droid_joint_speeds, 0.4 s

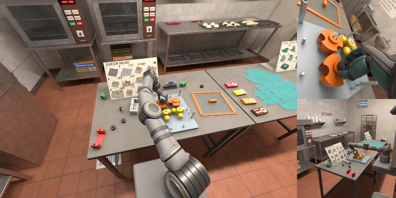R joints -24 80 -72 44 37 103 117, 547 -68 94, 0 0 -100, -72 -69 0, 24, tips 12 21 104, 18 59 106, 3 57 105. Torso joints 590. Base. Head -12 47. Camera 19 142 712, 67 -14 -73, -20 -98 0

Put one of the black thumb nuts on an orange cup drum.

[-0.88, -0.40, -0.03, 1.51, -0.14, -1.72, -1.81, 0.62, -0.005, -0.017, 0.002, 0.001, 0.018, 0.002, -0.001, 0.014, 0.002, 0.003, 0.000, 0.000, 0.000, 0.00, 0.00]
